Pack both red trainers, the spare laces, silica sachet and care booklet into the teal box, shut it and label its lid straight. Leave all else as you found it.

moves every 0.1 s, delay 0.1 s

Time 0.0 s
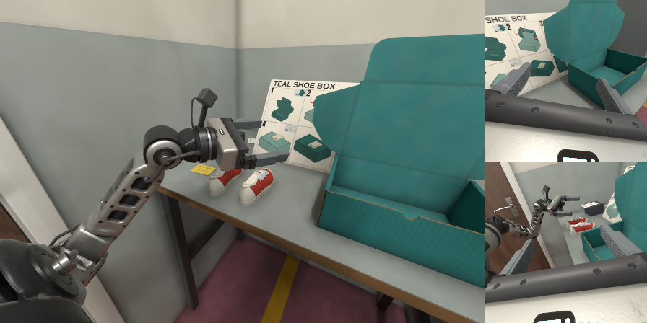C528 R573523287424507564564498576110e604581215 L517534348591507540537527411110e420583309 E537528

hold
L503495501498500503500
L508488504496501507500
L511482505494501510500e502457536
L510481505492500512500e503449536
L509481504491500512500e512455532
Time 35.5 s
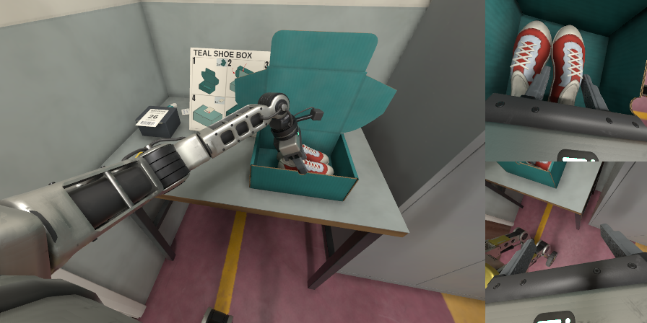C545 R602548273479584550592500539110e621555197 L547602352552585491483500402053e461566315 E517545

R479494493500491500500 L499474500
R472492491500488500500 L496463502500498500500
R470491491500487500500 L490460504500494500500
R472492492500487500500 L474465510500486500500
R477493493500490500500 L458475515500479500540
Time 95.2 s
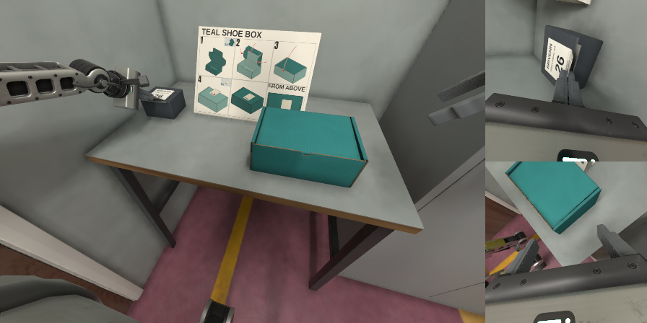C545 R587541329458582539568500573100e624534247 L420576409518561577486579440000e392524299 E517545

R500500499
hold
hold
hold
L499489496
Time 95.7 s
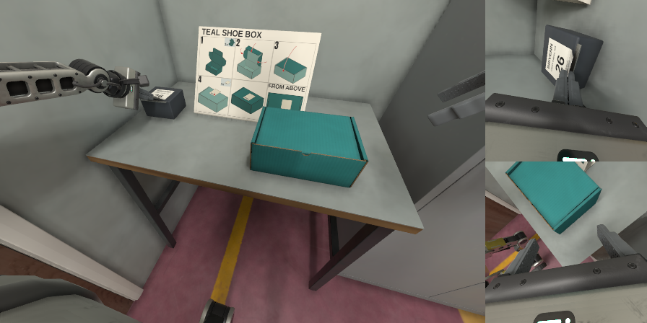C545 R587541329458582539568500573100e624534247 L420575409517561577486579440000e392524299 E517545

L498476492
L500465488
L504461484
L519465481
L536473479
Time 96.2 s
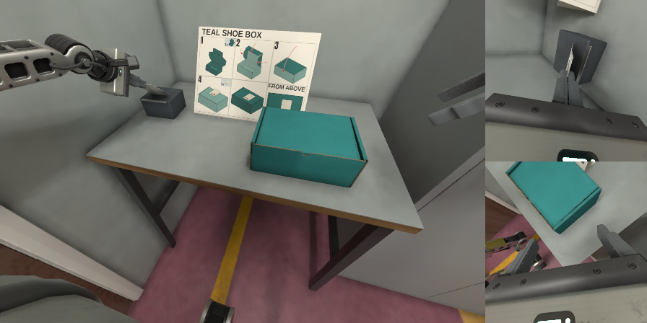C545 R587541329458582539568500573100e624534247 L420562404517561577486579440000e387522294 E517545

L548481478
L554487478
L557491478e511487512
L557492478e515483515
L557491478
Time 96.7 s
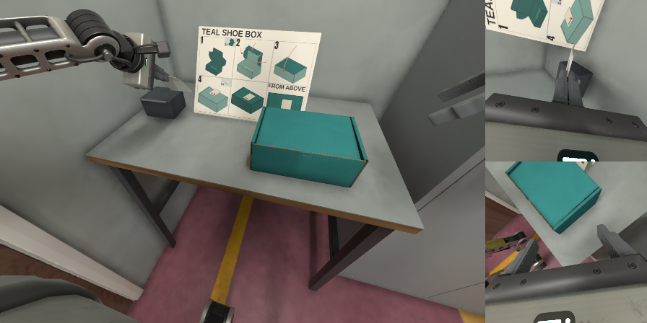C545 R587541329458582539568500573100e624534247 L448552391517561577486579440000e389519294 E517545

L557492477499501500500
L557491478
L557491478
L557492478e535480522
L557493477e539479521
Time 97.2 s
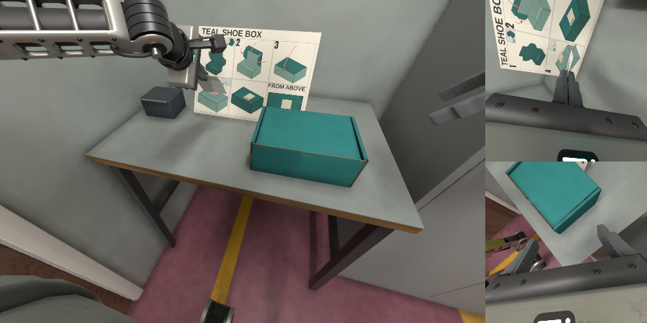C545 R587541329458582539568500573100e624533247 L475547381518562577486579440000e401510305 E517545

L557495477e543482520
L557498477e547485518
L557500478e550487516
L557501478500501500500e553490513
L557504478e555493510
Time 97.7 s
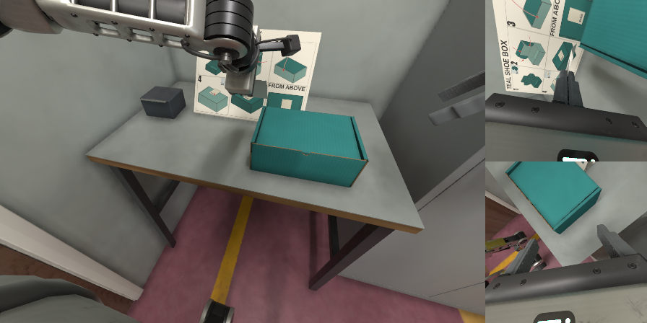C545 R587541329458582539568500573100e624534247 L509545367518562577486579440000e425501316 E517545

L557507477e556497507
L555508478e556499503
L551509479
L540507484
L528505489
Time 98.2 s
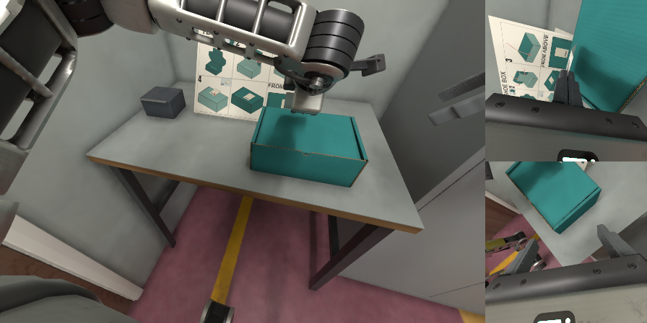C545 R587541329458582539568500573100e624533247 L537549356518562576485579440000e455499319 E517545

L514503495
L504501498
hold
hold
hold
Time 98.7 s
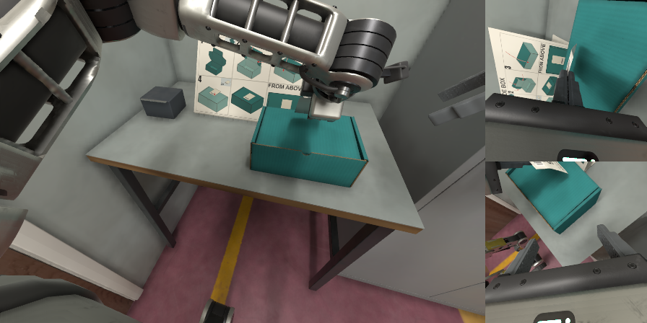C545 R587541329458582539568500573100e624534247 L543550354518562577485579440000e463500318 E517545

hold
L500499501
hold
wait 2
L500508501
L500516501
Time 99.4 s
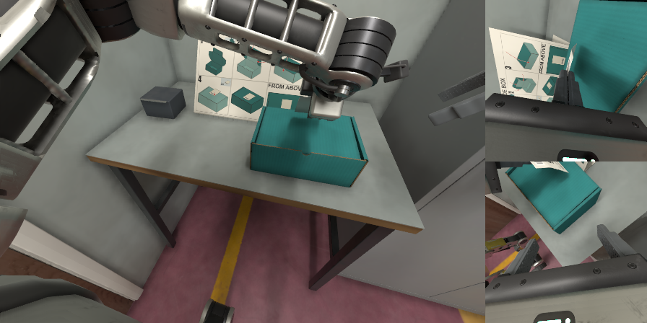C545 R587541329458582539568500573100e624534247 L543550354518562577485579440000e462500318 E517545

L500519497
L499517493
L498517490
L497517490
L498518491
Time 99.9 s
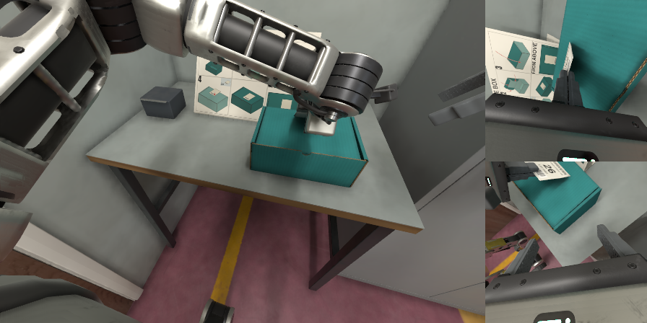C545 R587541329458582539568500573100e624534247 L542559352518562577485579440000e464504319 E517545

L498518493
L499519495
L499517497500500500510
L500510499
hold
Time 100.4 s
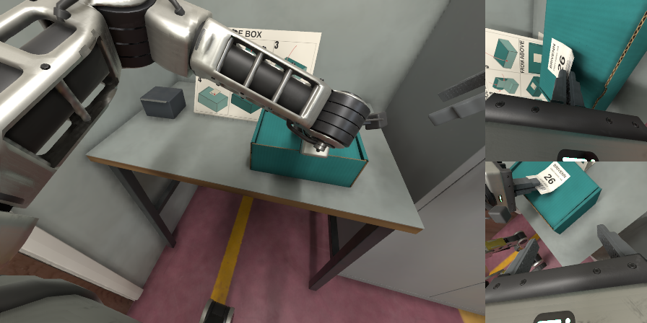C545 R587541329458582539568500573100e624534247 L541568348518562577485579440010e465508320 E517545

L500500500
hold
L499499499
L499497498
L499495495
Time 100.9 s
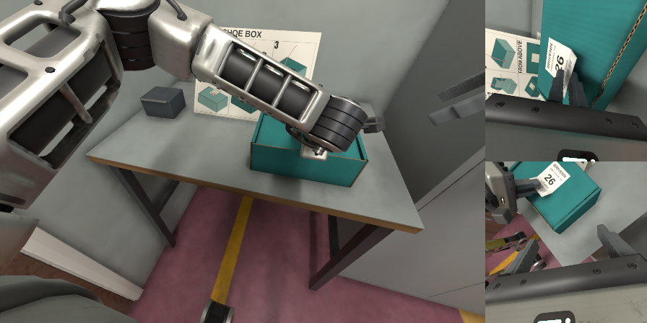C545 R587541329458582539568500573100e624534247 L541569348518562577485579440010e466509320 E517545

L498494492
L497492489
L497491488
L497489488
L497487489
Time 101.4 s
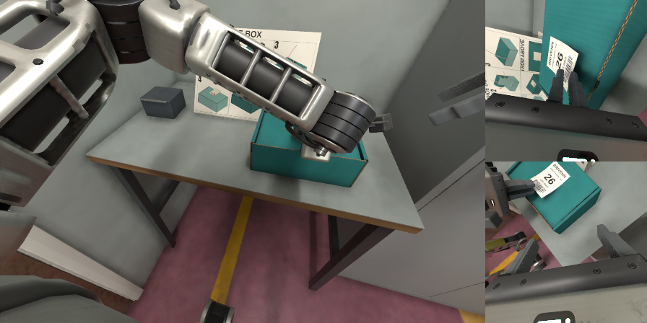C545 R587541329458582539568500573100e624534247 L540565344519562577485579440010e465506320 E517545

L498488492
L499490496
L500494499
hold
hold
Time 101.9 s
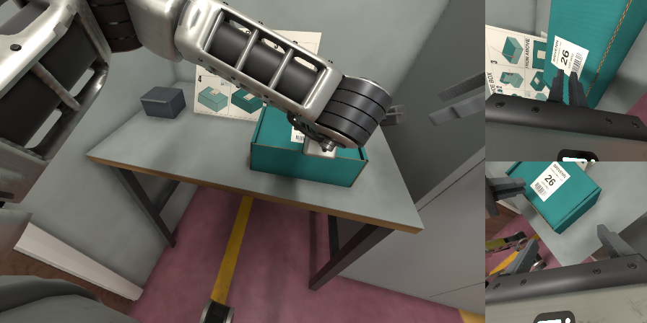C545 R587541329458582539568500573100e624534247 L539560340518562577485579440010e464503319 E517545

hold
L503505510496500501490e499501501
L505510520493500502500
L505512524492500502500
L505513520493501501500
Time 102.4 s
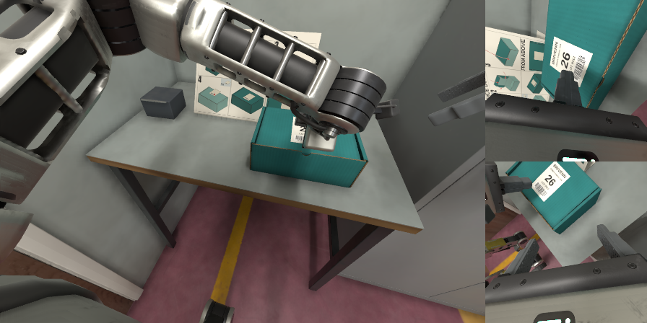C545 R587541329458582539568500573100e624534247 L541563346517567572484574435000e464504319 E517545

L504515513496500500500
L501518506
L500519501500500500500
L500517500
L500510500
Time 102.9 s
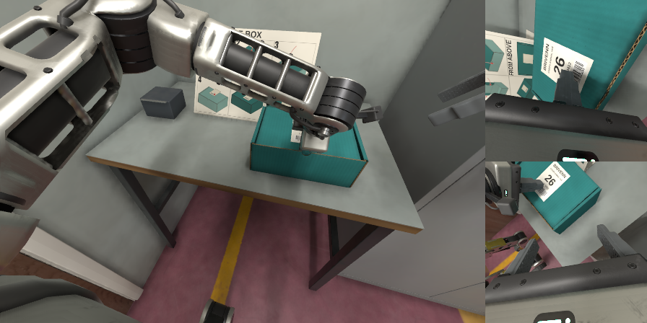C545 R587541329458582539568500573100e624534247 L542571350517571569483571431000e464510321 E517545

L500502500
L501495502
L502488506
L505489519
L507498528
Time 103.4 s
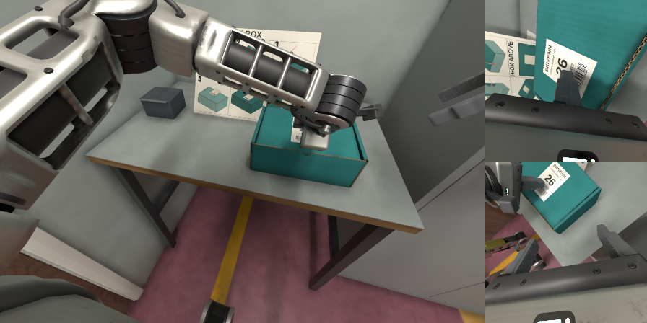C545 R587541329458582539568500573100e624534247 L542569353517571569483571431000e464510321 E517545

L505508521
L502512508
L500508501
L500502500
L500495502
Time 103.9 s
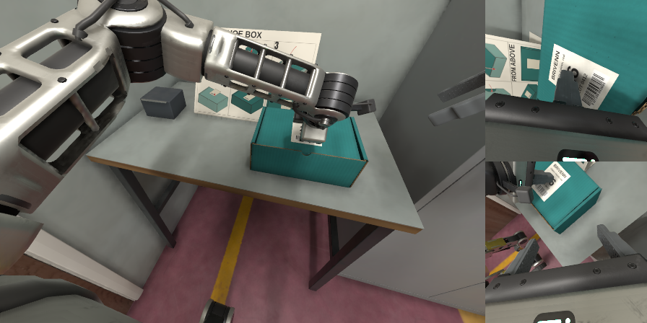C545 R587541329458582539568500573100e624534247 L544572360517570569484571432000e466513322 E517545

L501488506
L504489519
L507498528
L506508521
L502512508
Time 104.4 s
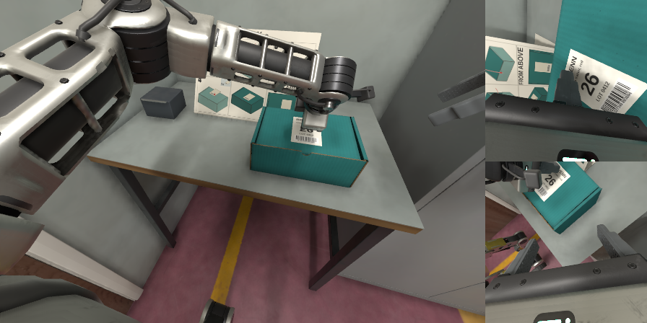C545 R587541329458582539568500573100e624534247 L546569367517571569483571431000e467513321 E517545

L500508500
L500502500
L500495500
L500488500
L499489500
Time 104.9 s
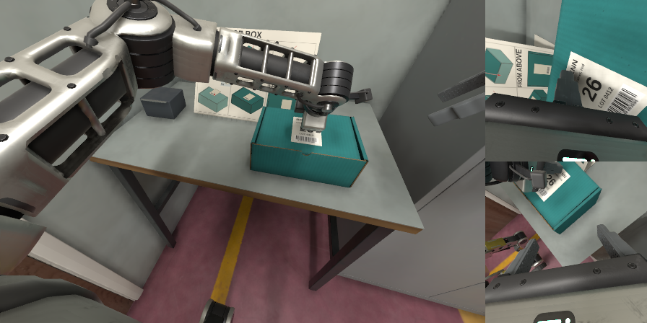C545 R587541329458582539568500573100e624534247 L547570369517571569483571431000e468515321 E517545

L499495499
hold
hold
L499488497
L495476493500501500540e493482497
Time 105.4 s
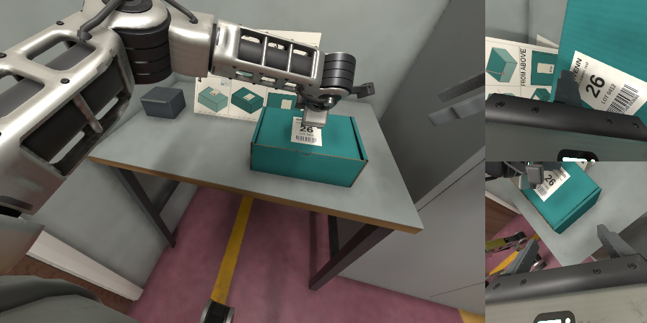C545 R587541329458582539568500573100e624534247 L546568369517571569483571431000e467513321 E517545

L481467490500502500540
L465466489500503500540
L451473491500504500540
L443483493500505501500
L440489494499506501500
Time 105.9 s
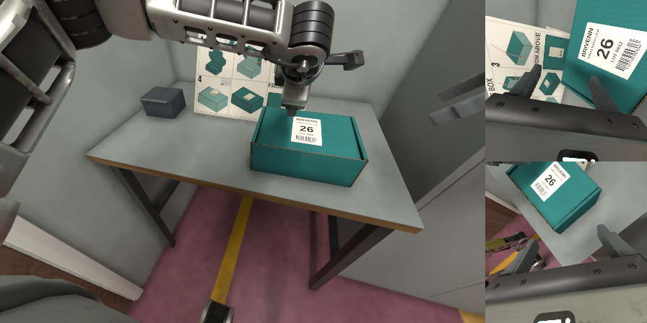C545 R587541329458582539568500573100e624534247 L530552364521570568480571433080e451503320 E517545

L440489495499506500500
L441489495500505500500
L444490495500505500500e440505477
L456493496499504500500
L470495497499503501500
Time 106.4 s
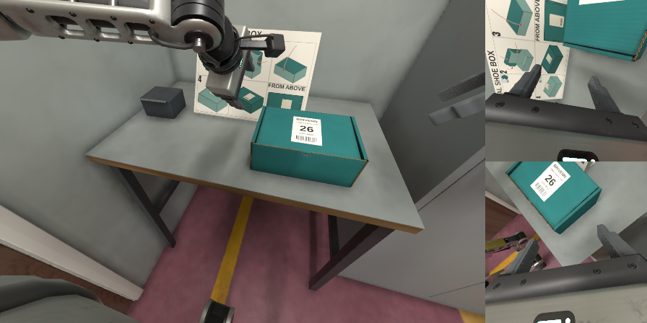C545 R587541329458582539568500573100e624534247 L502547361527570566474571435080e416503313 E517545

L485498498
hold
L499500500500500500500
hold
hold
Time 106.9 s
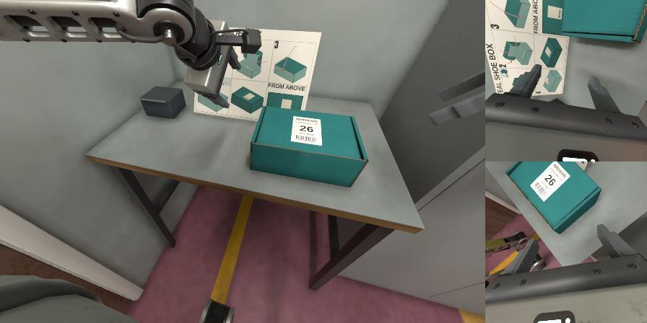C545 R587541329458582539568500573100e624533247 L494545360528571565471571435080e408505308 E517545

hold
hold
hold
hold
hold
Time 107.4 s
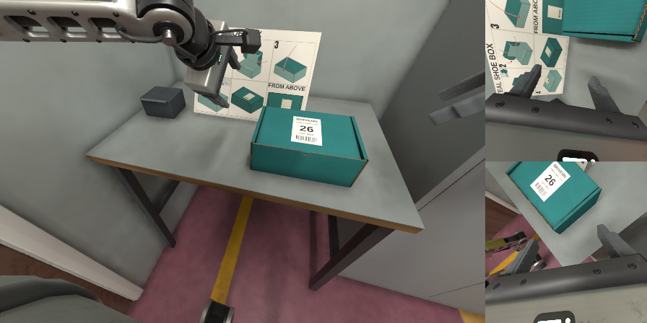C545 R587541329458582539568500573100e624533247 L494545360528571565471571435080e408505308 E517545

hold
hold
hold
hold
hold
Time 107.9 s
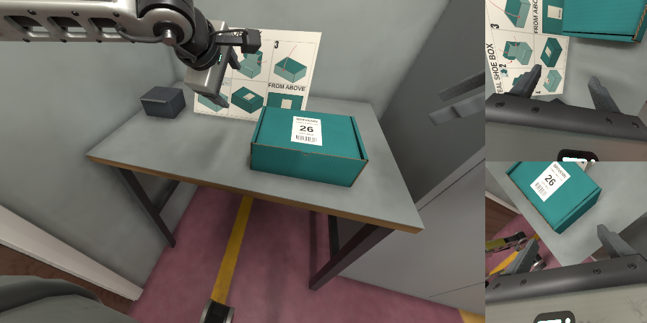C545 R587541329458582539568500573100e624533247 L494545360528571565471571435080e408505308 E517545

done
